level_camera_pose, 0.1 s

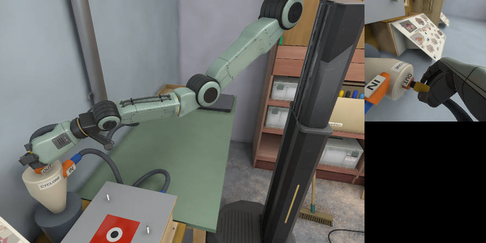R -458 452 560, -83 43 36, -39 2 -92, 23, tips 20 33 148, 30 75 150, 8 74 149, -13 52 67. Base. Camera 838, -1 52 86, 100 1 0
R385613390417543536461502408023t500500500i500500500m500500500r500500500 B500500500

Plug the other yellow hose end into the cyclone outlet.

R385613390417543536461502408008t500529490i498485495m499487495
